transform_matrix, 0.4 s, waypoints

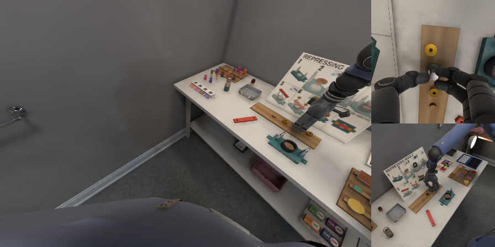R 674 -448 39, 1 0 -100, -80 60 -1, 8, tips 0 -18 159, 15 13 161, -15 13 160. Base. Camera 129 14 547, 61 18 -77, 27 -96 -1
matrix: -0.599 -0.801 0.010 0.674 -0.801 0.599 -0.001 -0.448 -0.005 -0.008 -1.000 0.039; gripper: 0.008; thumb: 0.000 -0.018 0.159; index: 0.015 0.013 0.161; middle: -0.015 0.013 0.160
base: 0.000 0.000 0.000

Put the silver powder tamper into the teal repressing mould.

matrix: -0.599 -0.801 0.009 0.674 -0.801 0.599 0.000 -0.449 -0.005 -0.007 -1.000 0.045; gripper: 0.000; thumb: 0.000 -0.014 0.158; index: 0.015 0.009 0.159; middle: -0.015 0.009 0.159
